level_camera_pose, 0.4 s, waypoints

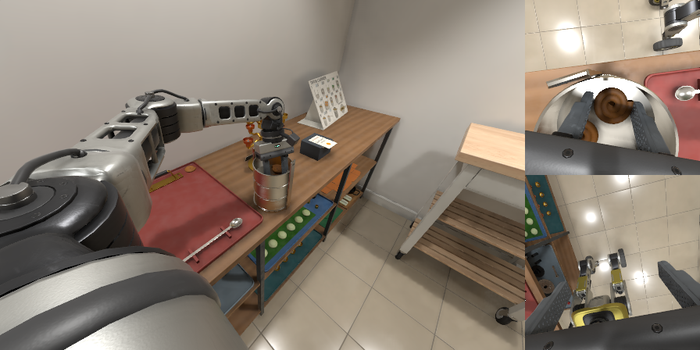R 348 63 32, 0 100 0, 71 0 -71, 110. L 46 382 482, 12 97 -23, -91 1 -41, 48. Base. Head 45 38. Camera 1316, 0 62 79, 100 0 0
R587516258500600500571500429110 L512595370512597477409501459048 B500500500 E500500

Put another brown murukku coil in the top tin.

L511596370511597477409501459054
